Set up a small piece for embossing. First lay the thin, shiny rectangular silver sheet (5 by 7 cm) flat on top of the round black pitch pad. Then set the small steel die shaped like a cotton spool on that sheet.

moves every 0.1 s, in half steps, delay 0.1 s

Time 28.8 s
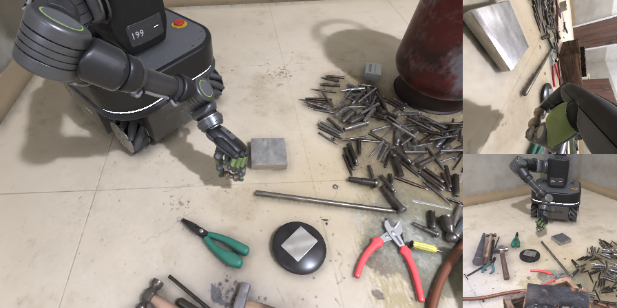C551 R498649353484583446596500471021t517526613i517576613m506550561r488548555l474545551e430558356

R573494420496492499500t502519495i501487499
R574496421496490499500t502516496i500494499
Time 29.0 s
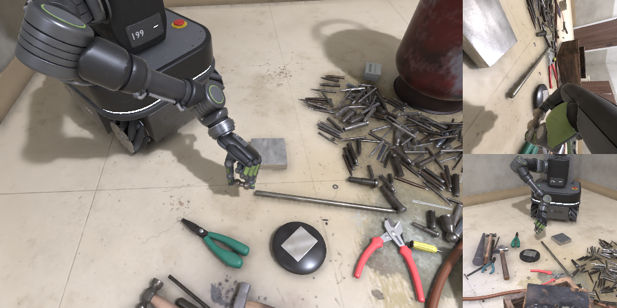C551 R506648345484582445596501473023t516523614i518573613m506550561r488548555l474545551e432559357

R573500420496490500500t502513497i499498500
R574500421496490500500t502511498i500499500r500500501
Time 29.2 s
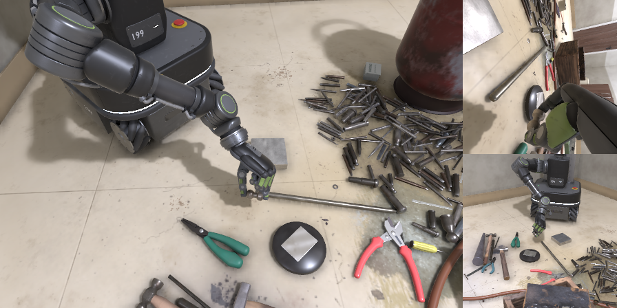C551 R512648339486582444597500476023t516523614i518574613m506550561r488548555l474545551e434560357

R573502420496490500500t502509499i499500500m500500501l500500501e540540519
R569506423496492499500t501507499m500500502r500499502l500499502
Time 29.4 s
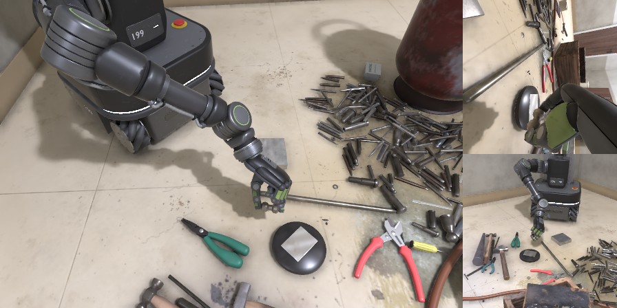C551 R519649330487581443598501479023t517524614i517576613m506550561r488548555l474545551e438562359

R558520436496492499500t501509498i500495500r500499502
R545534455t501512497i501491500r500500501
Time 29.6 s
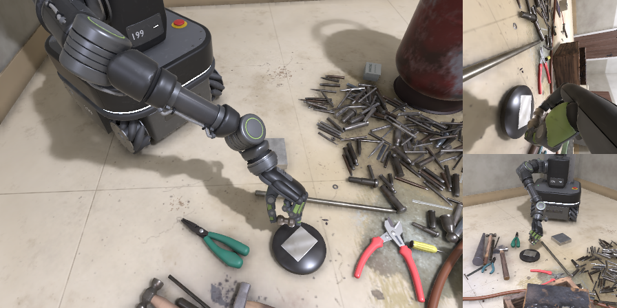C551 R527649322489580442598501482023t517525614i517578613m506550562r488548556l474545552e443567362

R525540473498496499500t501514496i501489499m500500499r499500499l500501499
R511536489t501515496i501487499
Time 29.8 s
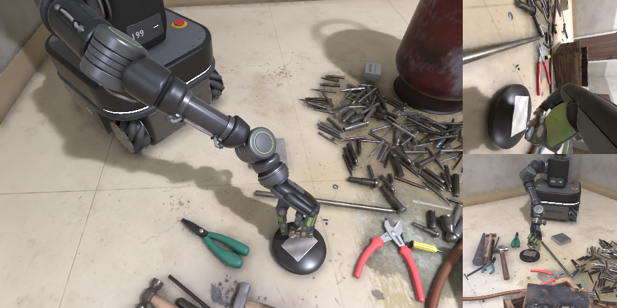C551 R532654316490580441599500484022t517525614i517577613m506550563r488547557l474545553e449577367

R503528499r500501499
R501522503t502519494i502483498l500500499
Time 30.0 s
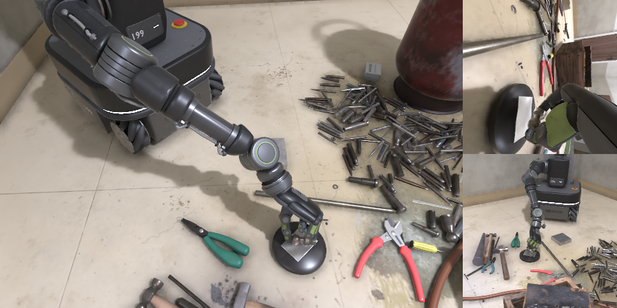C551 R533656316491580440599500485021t517526613i517577613m506550562r488547556l474545552e449578368

R500510500t502525491i503477496
Rt502526491i503476496m500500499r500500499
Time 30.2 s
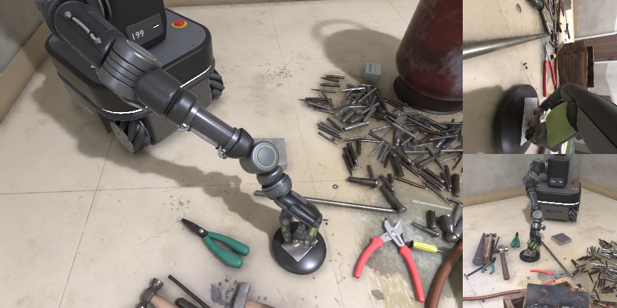C551 R533659316491580440599500485021t517526613i517577613m506550562r488548556l474546552e450581369

Rt503526491i503476496
hold
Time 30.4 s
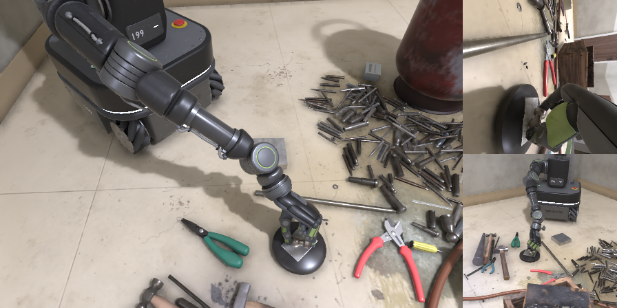C551 R533659316491580440599500485021t516526613i517576613m506550562r488548555l474545551e450581369

Rt503520494i502482498
Rt501507499i501494500
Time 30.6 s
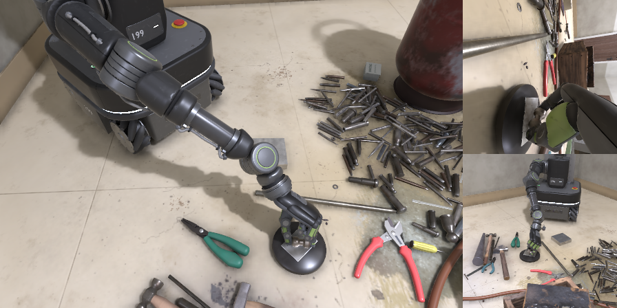C551 R533659316491580440599500485021t516526613i517577613m506550561r488548555l474545551e450581369

R499498502t500500499i500500499
R500484506t500499500i500501500
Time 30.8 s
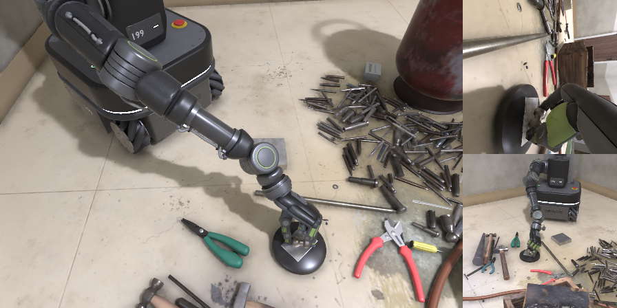C551 R533659316491580440599500485022t516525614i517577613m506550561r488548555l474545551e450581369

R500466511t500502500i500499500
R503442514t500501500i500499500
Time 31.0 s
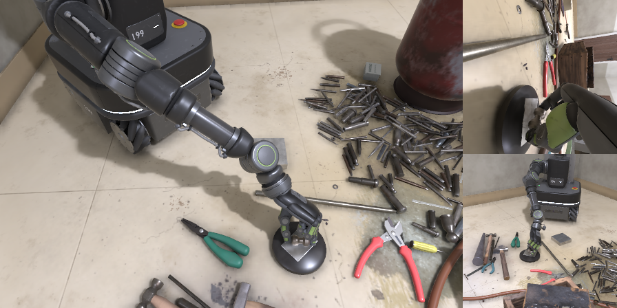C551 R533657317491580440599500485024t516524613i517579613m506550561r488548555l474545551e450580368

R503430520t500496500i499503500m500500501r500500501
R504418525t500487500i499511499m500500503r500500503l500498502
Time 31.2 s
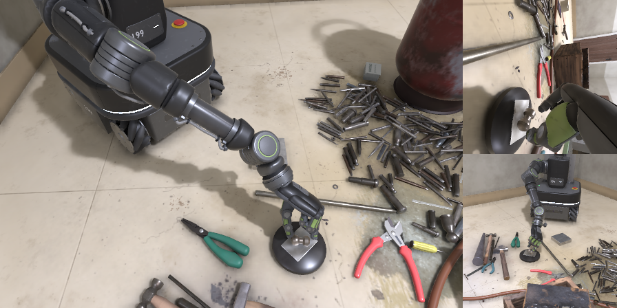C551 R534651318491580440599500485022t516526613i517577613m506550561r488548555l474545551e449575367

R502414524t500494500i499505500r500499503l500499504
R503428520t500492500i500507499m500500506r500499505
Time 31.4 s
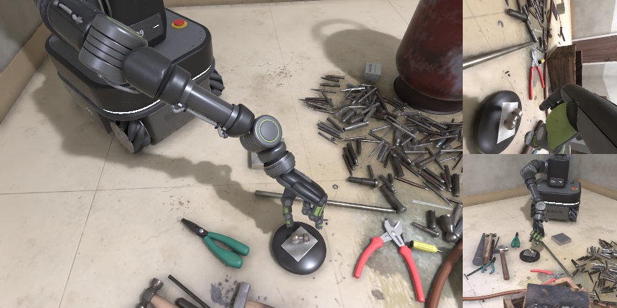C551 R534643321491580440599500485032t516519614i516584613m506550563r488548557l474544552e447568365

R501450513t500490500i500509498m500501504r500500503l500500502e489470496
R502476507t500488500i500511498m500501504r500500504l500500504e491490496
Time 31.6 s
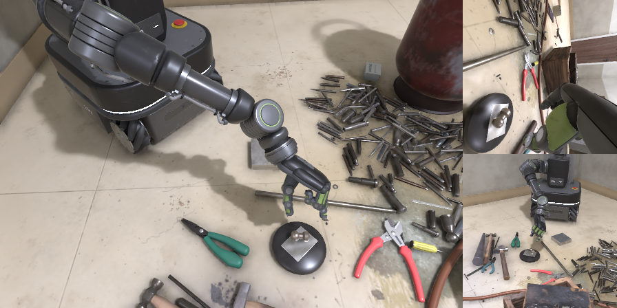C551 R534635323491580440599500485039t516514614i517588612m506550567r488547560l474544555e445561364

Ri500507499m500500504r500499503
Ri500502500r500499503
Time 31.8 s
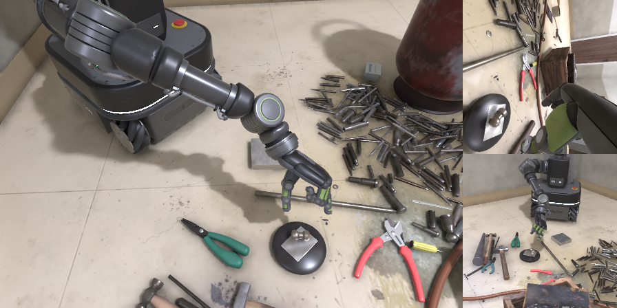C551 R534634323491580440599500485048t516508614i516594611m506551568r488547561l474544556e445561364

hold
hold
